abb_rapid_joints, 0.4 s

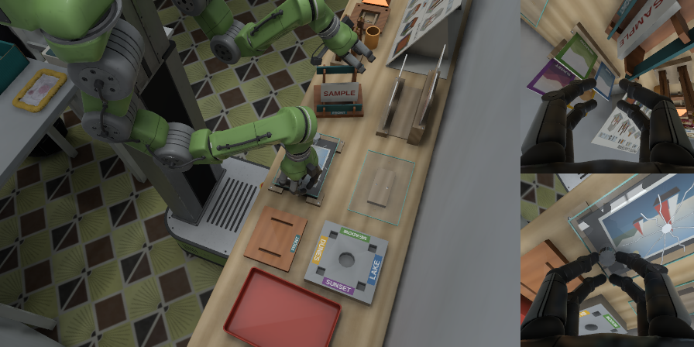R joints -19 -23 48 88 120 145 78, 407 -96 51, 4 -3 -100, 46 89 0, 19, tips 18 -17 146, 18 18 147, -18 10 144, -18 -9 144. L joints -6 -27 43 118 28 -132 8, 454 246 191, 50 29 -82, -75 61 -24, 32, tips 18 24 147, 18 -24 147, -18 -24 147, -18 24 147. Torso joints 702. Base. Camera 596 -561 986, -28 42 -86, 92 39 -11
T_ROB_R: MoveAbsJ [-18.9,-22.9,47.8,88.2,120.1,144.5,78.2], vmax, fine, tool0;
T_ROB_R: g_MoveTo 19.4;
T_ROB_R: Set_thumb [18.3,-17.3,146.3];
T_ROB_R: Set_index [18.4,18.1,146.6];
T_ROB_R: Set_middle [-18.4,9.9,143.5];
T_ROB_R: Set_ring [-18.4,-9.1,143.7];
T_ROB_L: MoveAbsJ [-5.6,-26.6,43.1,118.5,27.9,-131.7,8.2], vmax, fine, tool0;
T_ROB_L: g_MoveTo 31.6;
T_ROB_L: Set_thumb [18.4,24.0,146.8];
T_ROB_L: Set_index [18.4,-23.5,146.5];
T_ROB_L: Set_middle [-18.4,-23.6,146.5];
T_ROB_L: Set_ring [-18.4,23.8,146.5];
Set_torso [702.2];
Set_base [0.0,0.0,0.0];

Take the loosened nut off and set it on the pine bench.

T_ROB_R: MoveAbsJ [-19.7,-26.7,55.1,82.6,127.6,138.2,28.3], vmax, fine, tool0;
T_ROB_R: g_MoveTo 3.8;
T_ROB_R: Set_thumb [18.3,-9.3,143.3];
T_ROB_R: Set_index [18.4,4.0,141.5];
T_ROB_R: Set_middle [-18.4,5.2,141.8];
T_ROB_R: Set_ring [-18.4,-4.5,141.8];
T_ROB_L: g_MoveTo 31.5;
T_ROB_L: Set_index [18.4,-23.9,146.6];
T_ROB_L: Set_middle [-18.4,-23.9,146.6];
T_ROB_L: Set_ring [-18.4,24.1,146.6];
